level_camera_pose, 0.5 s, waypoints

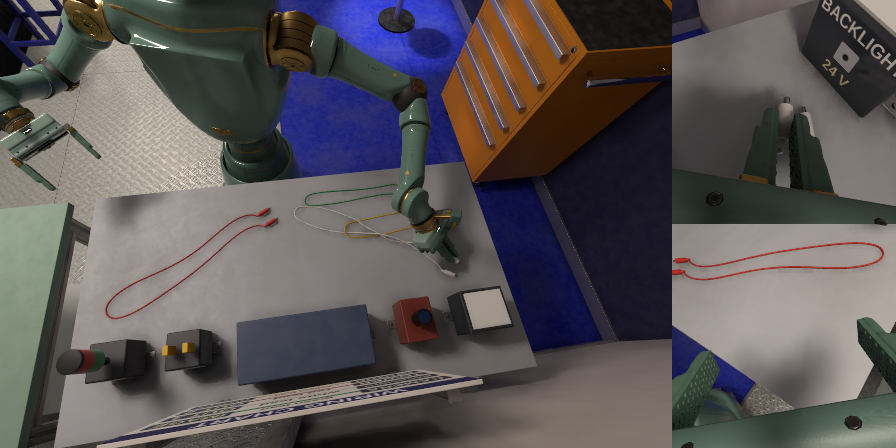R -609 668 414, 63 57 -53, -64 0 -77, 110. L 347 792 248, 65 57 -49, -60 -1 -80, 10. Base. Camera 840, 4 92 39, 100 -4 0
R348667354563557447436500423110 L587698312565557451440499420010 B500500500

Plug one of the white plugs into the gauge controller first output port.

L539685305544557431416499445000
